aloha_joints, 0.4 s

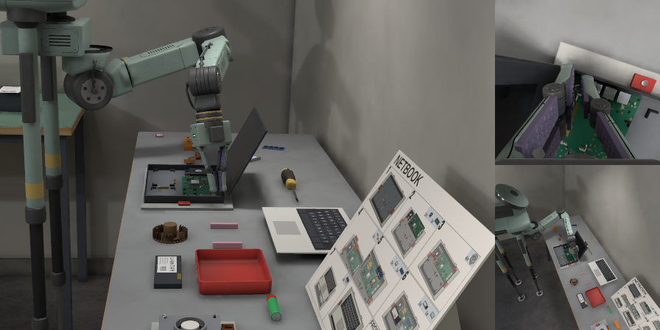R joints -22 107 88 123 -95 -69 -31, 560 -326 51, 13 -26 -96, -95 -31 -4, 7. Torso joints 598. Base. Camera 466 -2031 592, 9 96 -28, 100 -9 4
[-0.389, 1.874, 1.537, 2.146, -1.661, -1.197, -0.533, 0.05, 0.598, 0.000, 0.000, 0.000]

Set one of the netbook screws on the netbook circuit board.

[-0.385, 1.864, 1.553, 2.149, -1.642, -1.189, -0.539, 0.06, 0.598, 0.000, 0.000, 0.000]
